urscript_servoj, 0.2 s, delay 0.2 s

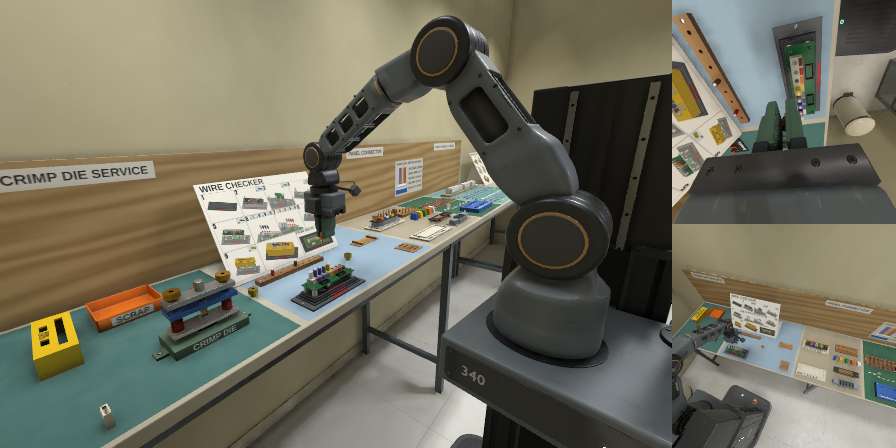R joints 84 28 96 0 56 89, 108 -476 146, 0 -1 -100, -12 99 -1, 8. Torso joints 467. Base. Camera 572 111 366, -63 -74 -26, -75 65 -3
servoj([1.4691, 0.4857, 1.6769, -0.0047, 0.9723, 1.5552])
rq_move(232)
set_torso([0.467])
set_base([0.000, 0.000, 0.0000])

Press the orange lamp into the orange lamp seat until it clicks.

servoj([1.4641, 0.4829, 1.7023, -0.0031, 0.9548, 1.5596])
rq_move(255)
set_base([0.000, 0.000, 0.0001])
